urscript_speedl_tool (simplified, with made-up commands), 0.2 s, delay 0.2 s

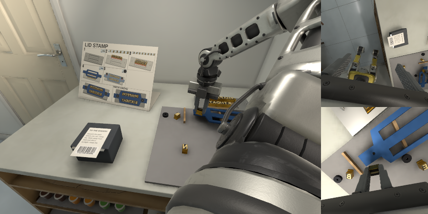R 163 346 473, 0 100 0, 87 0 -49, 21. L -271 4 155, 0 100 0, 58 0 82, 110. Base. Head -55 35. Camera 1279, 0 58 82, 100 0 0

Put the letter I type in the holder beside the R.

right: speedl(in_tool([0.234, 0.077, -0.002, -0.01, 0.00, 1.34]), a=5)
right: rq_move(226)
left: speedl(in_tool([0.000, 0.000, 0.000, 0.00, 0.00, 0.00]), a=5)
left: rq_move(0)
set_base([0.000, 0.000, 0.00])
set_head([0.00, 0.00])
